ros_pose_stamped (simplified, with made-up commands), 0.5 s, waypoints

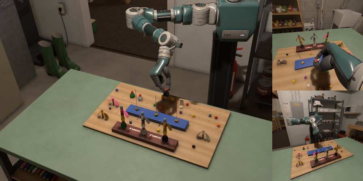R 525 -322 159, 42 35 -84, 64 -77 0, 0, tips 15 35 124, 16 56 125, 7 44 65, -10 41 57, -22 41 52. Base. Camera 1659 -247 1054, -77 -14 -62, -13 99 -6
pose: {position: {x: 0.5248, y: -0.3221, z: 0.1588}, orientation: {x: -0.902, y: -0.326, z: -0.266, w: 0.096}}
gripper: {position: 0.0002}
thumb: {thumb_x: 0.0152, thumb_y: 0.0347, thumb_z: 0.1239}
index: {index_x: 0.0162, index_y: 0.0557, index_z: 0.1247}
middle: {middle_x: 0.0066, middle_y: 0.0440, middle_z: 0.0645}
ring: {ring_x: -0.0098, ring_y: 0.0409, ring_z: 0.0572}
little: {little_x: -0.0217, little_y: 0.0409, little_z: 0.0518}
base: {forward: 0.0000, left: 0.0000, turn_left: 0.000}

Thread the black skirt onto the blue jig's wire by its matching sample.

pose: {position: {x: 0.5928, y: -0.2777, z: 0.1996}, orientation: {x: -0.902, y: -0.326, z: -0.267, w: 0.096}}
gripper: {position: 0.0001}
thumb: {thumb_x: 0.0172, thumb_y: 0.0477, thumb_z: 0.1199}
index: {index_x: 0.0178, index_y: 0.0441, index_z: 0.1201}
middle: {middle_x: 0.0065, middle_y: 0.0444, middle_z: 0.0633}
ring: {ring_x: -0.0108, ring_y: 0.0426, ring_z: 0.0556}
little: {little_x: -0.0214, little_y: 0.0410, little_z: 0.0513}
